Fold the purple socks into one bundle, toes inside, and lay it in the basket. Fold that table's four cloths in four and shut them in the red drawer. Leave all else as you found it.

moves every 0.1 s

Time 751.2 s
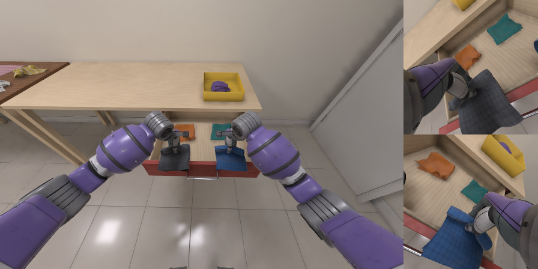C548 R531627341500598479502521598003t515536625i521553626m504554625r487548622e572590266 L471627342499598479498479402003t515463625i521445626m504446625r487451622e417582274 E500548

R500517514 L500517514
R500517514 L500518514
R501517514 L500518514
R501517514 L500517514501500500500
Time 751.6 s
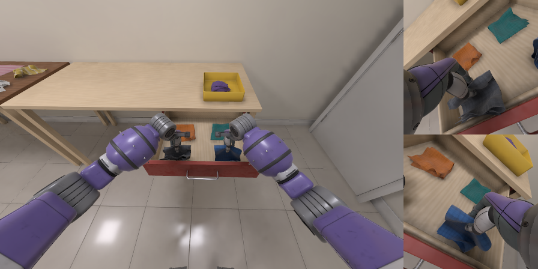C548 R531634347500598479502521598003t515536625i521553626m504554625r487548622e569590269 L471634348499598479498479402003t515463625i521445626m504446625r487451622e422582276 E500548

R500517513501500500500 L500516513502500500500
R500516514503501500500 L500516514503500500500
R500516515504500500500 L500516515504500500500
R500515515505500500500 L501515515505500500500
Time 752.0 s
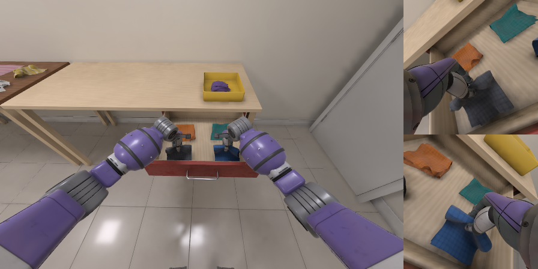C548 R531641354500599483502517598003t515536625i521553626m504554625r487548622e566589271 L471641355499599483498483402003t515463625i521445626m504446625r487451622e426583278 E500548

R500515515505500500500 L500515515505500500500
R500515515506500500500 L500515515506500500500
R500514515507500500500 L500514515507500500500
R500511512506500500500 L500511512506500500500
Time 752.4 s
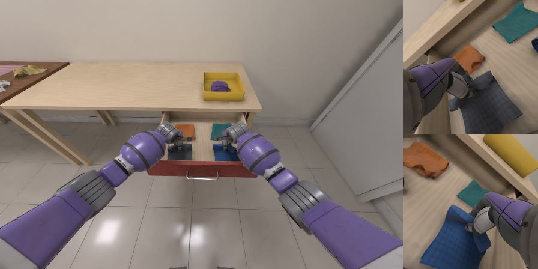C548 R531648360500600491502509600003t515536625i521553626m504554625r487548622e562589272 L471648361499600491498491400003t515463625i521445626m504446625r487451622e430584278 E500548

R500508509505500500500 L500508509505500500500
R500504504 L500504504
hold
R500500500501500500500 L500500500
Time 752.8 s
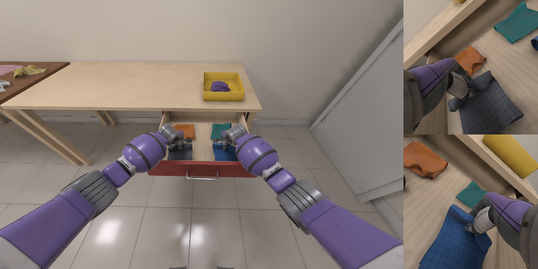C548 R531649362500600494502506600003t515536625i521554626m504554625r487548622e561590272 L471649363499600495498495400003t515463625i521445626m504446625r487451622e432585278 E500548

hold
hold
hold
R500503502494500501500 L500503502495499499500
R501506504488501501500 L500506504489499499500
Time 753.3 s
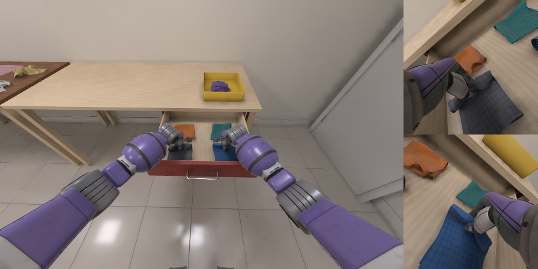C548 R531650362500600492502508600003t515536625i521554626m504554625r487548622e560589274 L471650363500600492498492400003t515463625i521445626m504446625r487451622e433584280 E500548

R500507506487501500500 L500507506487500500500
R500507506489500500500i500499500 L500507506489500500500
R500504506497500500500t500501500i500501500m500501501r500503500 L500504505497500500500t500500499i500499500m500499501r500497500
R500502506505500500500t500500499i500502499m500502500r500507500 L500501506505500500500i500498500m500498501r500494500
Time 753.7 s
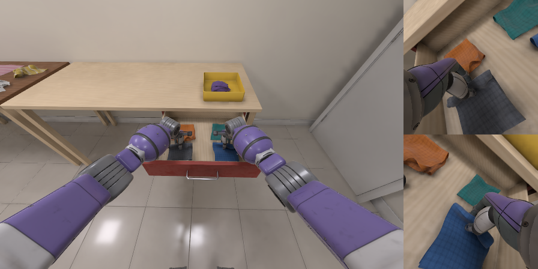C548 R531652364499598478502522598004t515536625i522555626m504555625r487549622e554582282 L471652365500598478498478402004t515464625i521445626m504445625r487450622e441579286 E500548

R500501504511500500500t500496500i500508500m500507500r500511500 L500501505511500500500t500505500i500493500m500493500r501492499
R500499504513500500500t500500499i499503500m500502500r500508500e514513486 L500499504514500500500t500501501i500497500m500497500r500493500e484510488
R500498504514500500500t500495500i499506500m500506500r500509500 L500498503514500500500t500507500i500493500m500493500r500490500
R500498504515500500500t500498500i500502500m500502500r500504500 L500498504514500500500t500502500i500498500m500498500r500495500
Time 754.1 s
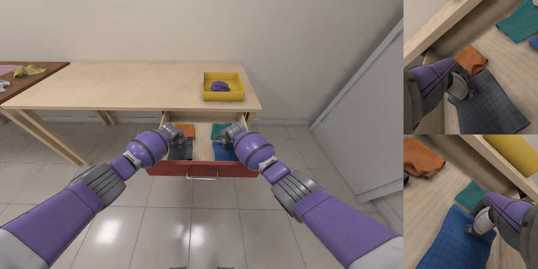C548 R531652367500600493502507600010t515534624i521560626m504559626r487559621e558587276 L471652368500600494498494400011t515467625i521440626m504441625r487442621e435583281 E500548

R500498504514500500500t500493501i500507500m500508500r500508500 L500498504514500500500t500507500i500494500m500493500r500492500
R500498504514500500500t500498500i500502500m500502500r500502500 L500498504514500500500t500501500i500499500m500498500r500498500
R500498504512500500500t500494500i500506500m500506500r500507500 L500499504512500500500t500506500i500494500m500494500r500494500
R500498504510500500500t500499500i500501500m500501500r500501500 L500498504510500500500t500501500i500499500m500499500r500499500
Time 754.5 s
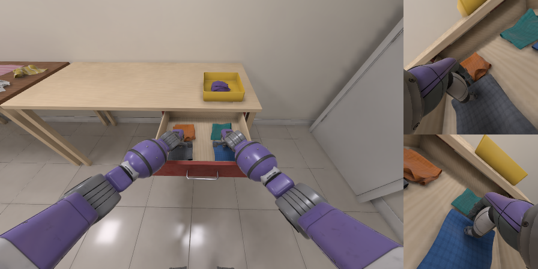C548 R531651369500599514502486599021t515529624i521565626m504565626r487565621e560591270 L471651370500599514498514401021t515471625i521435626m504435625r487435621e433587276 E500548

R500494504507500500500t500494500i500506500m500506500r500506500 L500494504508500500500t500506500i500494500m500494500r500494500
R500490503505500500500t500498500i500501500m500501500r500501500 L500490503505500500500t500501500i500499500m500499500r500499500
R500485504503500500500t500495500i500504500m500505500r500505500 L500485504t500505500i500495500m500495500r500495500
R500481503r500503500 L500481503501500500500m500497500r500497500
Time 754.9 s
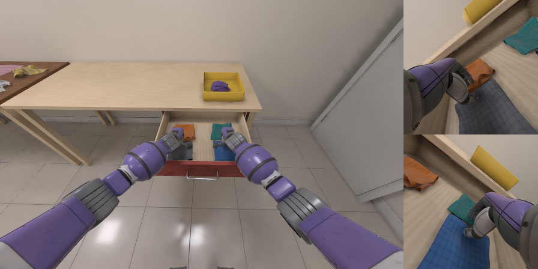C548 R531647371500597524502476597031t515524624i521570626m504570626r487570622e561592269 L471647372501597524498524403031t515476625i521430626m504430625r487430621e432588275 E500548

R500474502 L500474501
R501469498 L499469498e485492502
R503461495 L497461495e480490502
R505456491 L495456492e478490500
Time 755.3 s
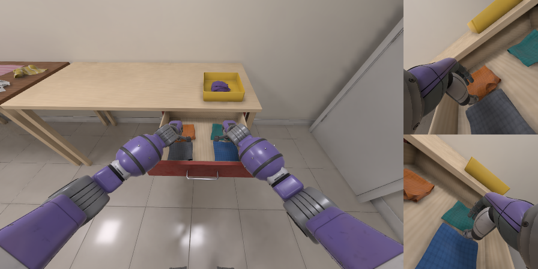C548 R532633371500597524502476597036t515521625i521572626m504573626r487573622e566591268 L471633372501597525498525403036t515479625i521427626m504428625r487427621e425585275 E500548

R507455485 L492455485e475491496
R510455480e525495494 L490455480e473490494
R512462477e525495492 L489461477
R511470478 L489469478
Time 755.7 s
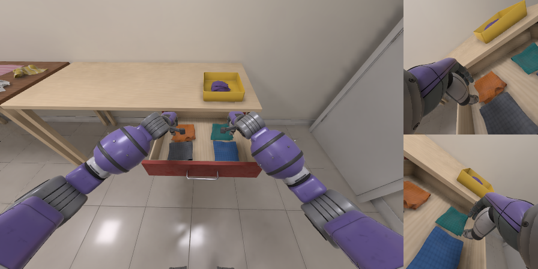C548 R536615363500597524502476597036t515521625i521572626m504573626r487573622e576589266 L467615364501597525498525403037t515479625i521427626m504427625r487427621e415581273 E500548

R507483486 L493483486
hold
R500500500
hold
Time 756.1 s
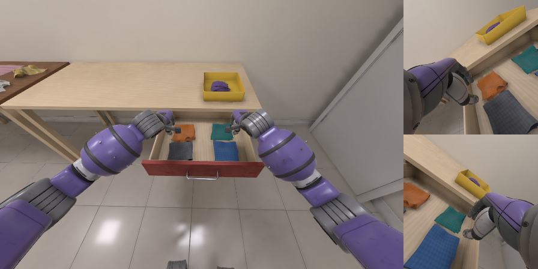C548 R537610359500597524502476597036t515521625i521572626m504573626r487573622e579589264 L465610360501597524498525403037t515479625i521427626m504427625r487427621e411580271 E500548

L500500500
hold
B504502500
B514507500
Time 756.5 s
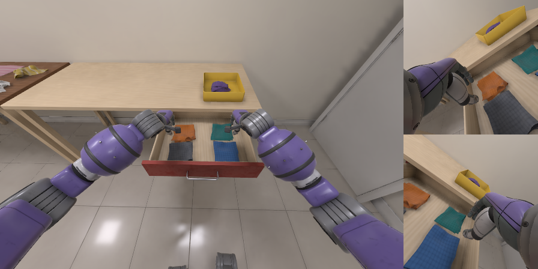C548 R537610359500597524502476597036t515521625i521572626m504573626r487573622e578589264 L465610361501597525498525403037t515479625i521427626m504427625r487427621e411580271 E500548

B528513499
B541519499
B548522499
B549523499
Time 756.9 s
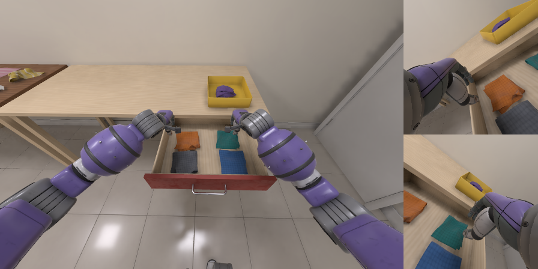C548 R537610359500597524502476597036t515521625i521572626m504573626r487573622e580589261 L465610360501597524498524403037t515479625i521427626m504427625r487427621e412580268 E500548

B544521499
B534516500
B521510500
hold
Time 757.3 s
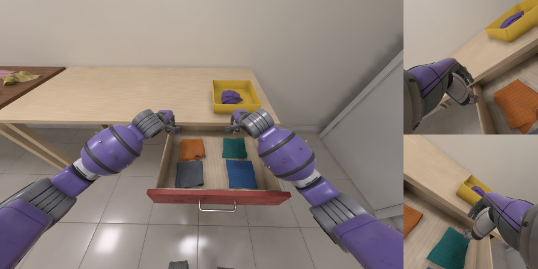C548 R538611359500597523502477597036t515521625i521572626m504573626r487573622e579589263 L465611360501597524498524403037t515479625i521427626m504427625r487427621e412580270 E500548

hold
hold
hold
hold
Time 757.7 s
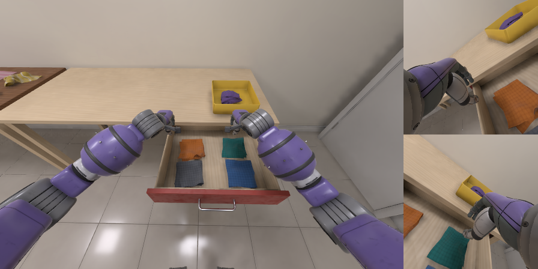C548 R537610359500597524502476597036t515521625i521572626m504573626r487573622e578589264 L465610360501597524498524403037t515479625i521427626m504427625r487427621e411580271 E500548

hold
hold
L504506500499500500500t500498500i500502500m500502500r500501500
L508513501498500500500t500496500i500504500m500503500r500503500
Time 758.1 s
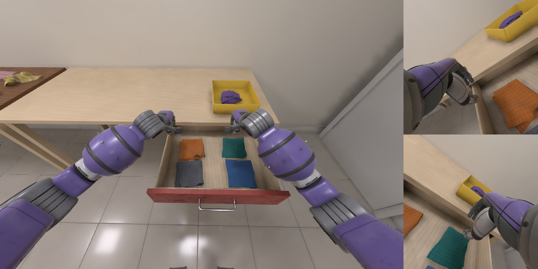C548 R537610359500597524502476597036t515521625i521572626m504573626r487573622e578589264 L466612361501597523498523403035t515478625i521428626m504429625r487428621e412580272 E500548

L513520501497500500500t501495499i500503499m500501499r500504500
L516524500496500500500t501491498i500505499m500502499r500506500
L519526500495500500500t500496500i500504500m500505500r500504500
L520527501495500500500t500499500i500501500m500501500r500504500
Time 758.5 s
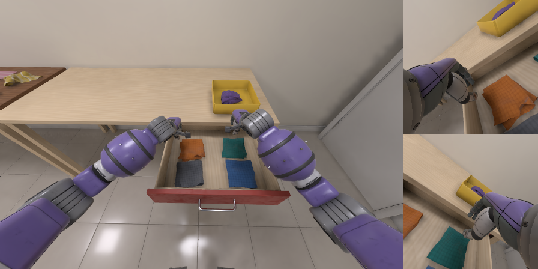C548 R537610359500597524502476597036t515521625i521572626m504573626r487573622e578589264 L472621360501598518498518402023t515471623i521433625m504431625r487433621e419584273 E500548

L521526501496500500500t500502501i500501500m500500501r500502500
L522525500496500500500t500497500i500504500m500504500r500504500
L523523500496500500500
L523523501497500500500t500496500i500504500m500505500r500504500
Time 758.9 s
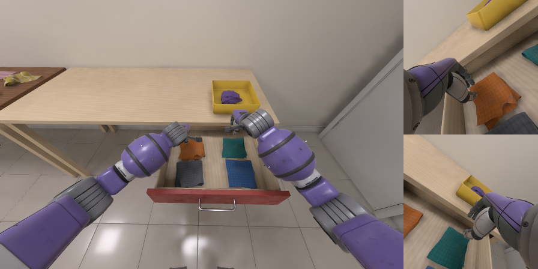C548 R537610359500597524502476597036t515521625i521572626m504573626r487573622e578589264 L483633360501599511498511401017t515469624i521437625m504436625r487438621e429587275 E500548

L522524501497500500500t500497500i500504500m500505500e522502507
L521525500496500500500t500497500i500504500m500505500r500503500
L519525500496500500500t500497500m500504500
L517525500497500500500t500497499m500501499r500502500
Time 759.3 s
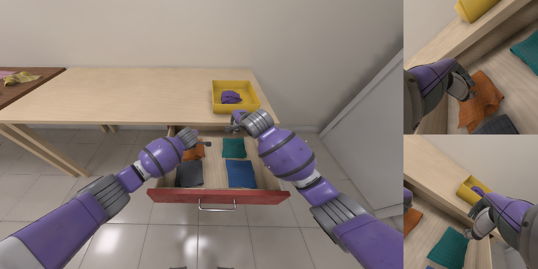C548 R537610359500597524502476597036t515521625i521572626m504573626r487573622e578589264 L491643360500600506498506400010t515466624i521441625m504441625r487441622e439587277 E500548

L513522500t499500500i500502500m500502500
L509517499499500500500t499500500i500501500m500501500
L506512496t500496499i500503499m500502500
L503508493t500500501i501500500m500499500
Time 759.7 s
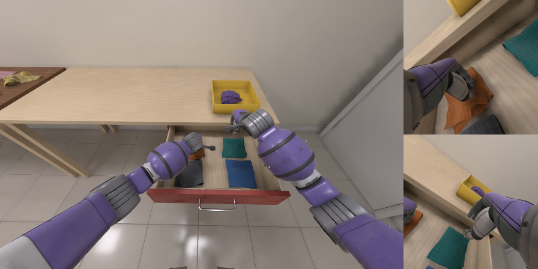C548 R537610359500597524502476597036t515521625i521572626m504573626r487573622e578589264 L495651359500600504498504400006t515464624i521443625m504443625r487442622e445588277 E500548

L501506490t500498500i500502500m500501500
L499503489t501494498i500504499m500502499r500506500
L500501489t501492497i499506498m500504499r500507500
L501501488t500495499i500503499
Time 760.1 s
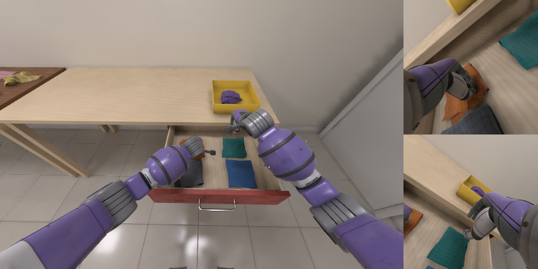C548 R537610359500597524502476597036t515521625i521572626m504573626r487573622e578589264 L495652354500600504498504400000t516458622i521447624m504445624r487448622e443591274 E500548

L501501488t500499500m500501500
L501500489i500501500
L501500489t500501500r500501500
L501500489t500502501i500500501
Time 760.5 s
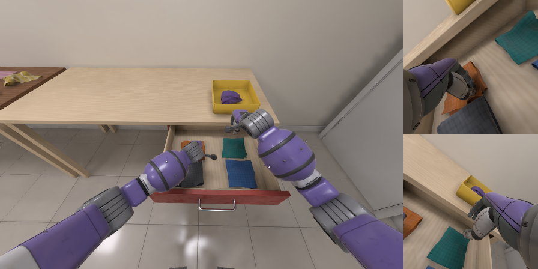C548 R537610359500597524502476597036t515521625i521572626m504573626r487573622e578589264 L496652349500600504498504400000t515459623i521447625m504446624r487449622e441593271 E500548

L501500490t500503501m500499501e495501497
L501500492
L501495495m500500501r500501500
L500490496
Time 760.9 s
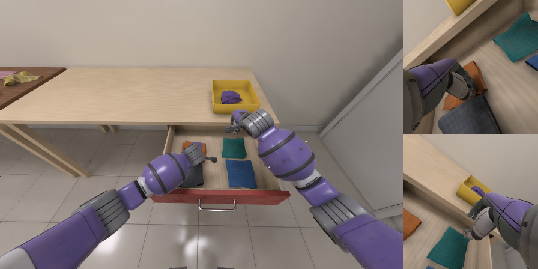C548 R537610359500597524502476597036t515521625i521572626m504573626r487573622e578589264 L496651346500600504498504400000t515461623i521447625m504445625r487450622e439593270 E500548

L499481498t500501501
L497474499t500502501i500496500m500497500r500494500
L493468499502500500500t500502501
L494478499503500500500r500494500
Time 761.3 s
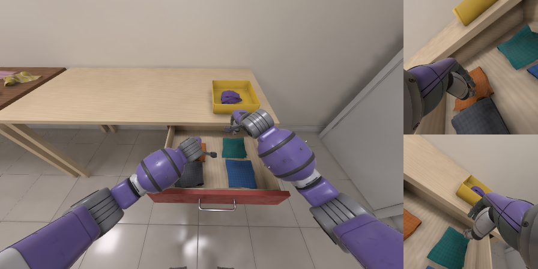C548 R537610359500597524502476597036t515521625i521572626m504573626r487573622e578589264 L494640346500600506498506400005t515463624i521443625m504443625r487445621e435592270 E500548

Lr500496500
L500500500
L500500500
R499501494501500500500 L499495500t500501500r500499500
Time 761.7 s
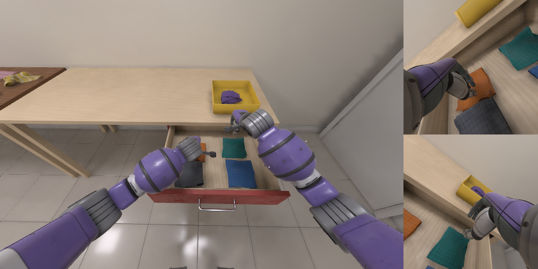C548 R537610359500597524502476597036t515521625i521572626m504573626r487573622e578589264 L494639346500600507498507400006t515464625i521443625m504442625r487442621e434592270 E500548

R499502485503500500500m500499500r500499500 L497490499501500500500
R498503474506500500500 L494483498502500500500t500502500i500498500m500498500r500498500
R496505465508500500500t500501500 L491478497503500500500t500501500i500499500m500499500r500499500
R495506460508500500500 L490476498503500500500t500502500i500497500m500498500r500498500
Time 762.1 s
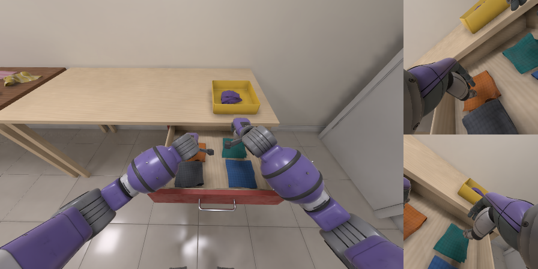C548 R536612347500594533502467594035t515522625i521572626m504572626r487572622e581593254 L491631345500599510498510401009t515465625i521441625m504441625r487441621e431592269 E500548

R494506459508500500500 L488477497503500500500t500501500i500499500r500499500
R494507459509500499500e508509458 L488478497503500500500t500503500i500497500m500497500r500497500
R493507460509500499500 L487481496503500500500t500501500i500499500m500499500r500499500
R492507460509499500500 L486483496t500503500i500497500m500497500r500497500
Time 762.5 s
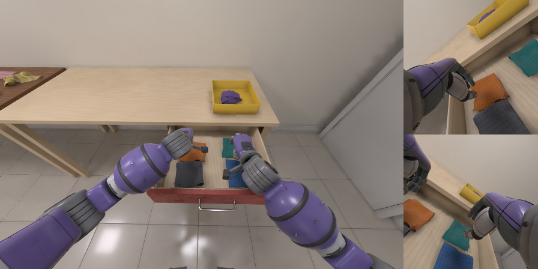C548 R533614330501589546502454589035t515522625i521572626m504572626r487572622e584597236 L485622344501599514498515401014t515467625i521439625m504439625r487438621e425590268 E500548

R490508459510500500500 L484484496502500500500t500501500i500499500m500499500r500499500e483493498
R490507460510500500500 L483485496502500501500t500503500i500497500m500497500r500497500
R488508460510500500500e494500453 L481485495502500501500t500501500i500499500m500499500r500499500
R489508461510500500500e493498455 L481487494502500500500t500503500i500497500m500497500r500498500
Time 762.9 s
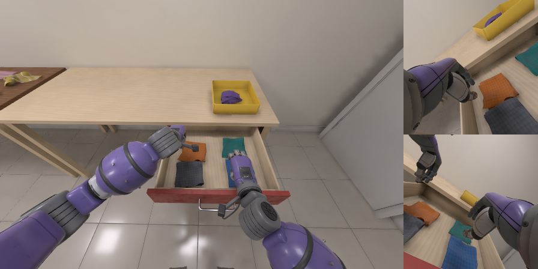C548 R529616315501582557501443582035t515522625i521572626m504572626r487572622e582599215 L479616342500599517498517402018t515470625i521437625m504436625r487436621e417588267 E500548

R488509461509500500500e491496455 L480488494502500500500t500501500i500499500m500499500r501500500
R488509461509500500500e490493457 L479488493502500500500t500503500i500497500m500497500r500497500
R488510463510500499500e491491463 L478488493502500500500t500501500i500499500m500499500r500499500
R488511462509500499500e493490469 L477490492503500500500t500504500i500497500m500497500r500496500
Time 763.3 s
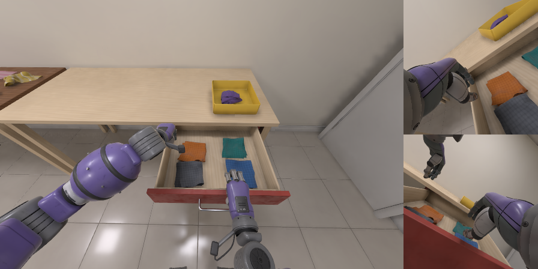C548 R523620297501572569501431572035t515522625i521572626m504572626r487572622e578596197 L468610339500598521498521402023t514472625i521434625m504434625r488434621e408585263 E500548

R488512461507500500500e497490476 L475490492503499500500r500497500
R492509472504500500500e503494490 L481493494502499500500i500498500m500498500
R497504489502500500500e509499507 L492497497501500500500
R500501500e511502516
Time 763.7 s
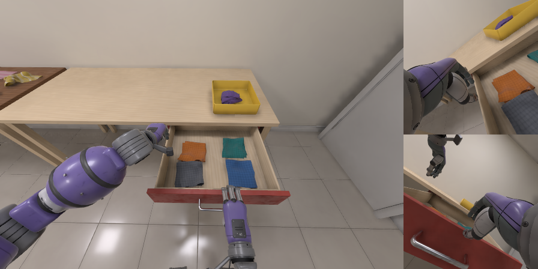C548 R520623287501568573501427568035t515522625i521572626m504572626r487572622e579593192 L462607337500597524499524403028t514475625i521432625m504432625r488431622e401582258 E500548

R497506491501500500500e506501509 L491498498501500500500t501502500i500498500m500498500r500498500
R492513476503500500500e501500501 L479494493503500500500
R491511477504500500500e502501504 L481494492m500498500
Re505502512 L491498496
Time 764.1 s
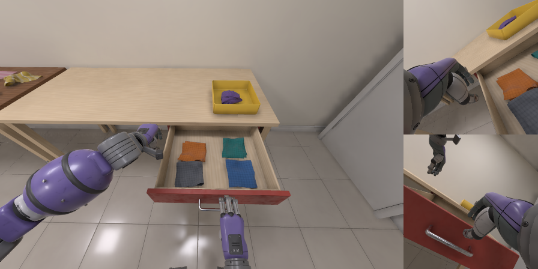C548 R517627280501565576501424565035t515522625i521572626m504572626r487572622e581593195 L456605335500596527498527404032t515477625i521430625m504430625r488429622e396579254 E500548

R500502500e508502517
R498509496499500499500e503503512 L492499498501500500500t500503500i500497500m500498500r500497500
R492519488498500499500e495505505 L480496493503500500500t499500500i499500500m500501500r500501500
R490523487496500500500e491506502 L475495491503500500500t500503500i500496500m500497500r500497500
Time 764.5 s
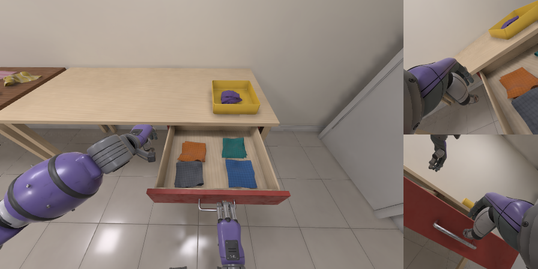C548 R515632277501567574501425567035t515522625i521572626m504572626r487572622e582595199 L450604334500596529499529404034t515478625i521429625m504429625r488428622e391576250 E500548

R492522492496500500500e492505502 L480497493502500500500i500497500
R496516496497500500500 L488499496502500500500
L495499498501500500500
Lt500501500
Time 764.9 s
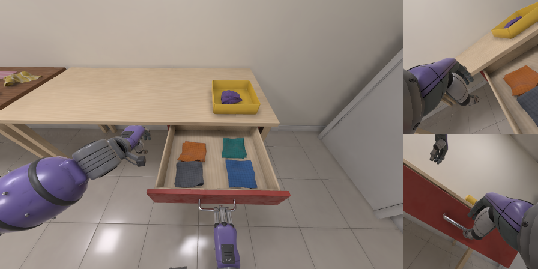C548 R513638275501569572501428569035t515522625i521572626m504572626r487572622e579596200 L446604332501595531498531405039t515480625i521426625m504426626r488425622e386571245 E500548

R500500500
Rt500501500i500498500m500499500
R500503504499500500500t500503499i500497499r500498500
R499508508498500500500t501508499i500495499m500497499r500497500
R499513513498500500500t500502500i500498500m500499500
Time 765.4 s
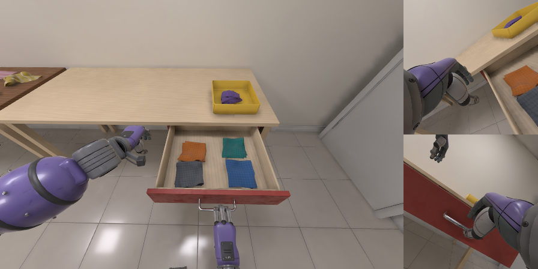C548 R513639277501570571501429570029t515526624i521569625m504570625r487570622e579597201 L446604332501595531499531405040t515481625i521425625m504426626r488425622e386571245 E500548

R500516515t500505499i500496499m500498499r500498500
R500516516t500499500i500501500m499500500
R500515514t500504500i500498500m500498500
R500510510t500497501i500502501
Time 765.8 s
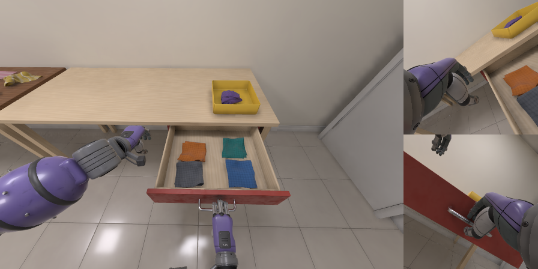C548 R513646283501571571501429571025t515528624i521567625m504569625r487568622e576599205 L446604332501595531499531405040t515481625i521425625m504426626r488425622e386571245 E500548

Rt500502500i500499500m500499500
R500501501t500497500i500501500
Rt500499500i500499500
Rt499500500r500497500
Rt500508498i500496499m500498499
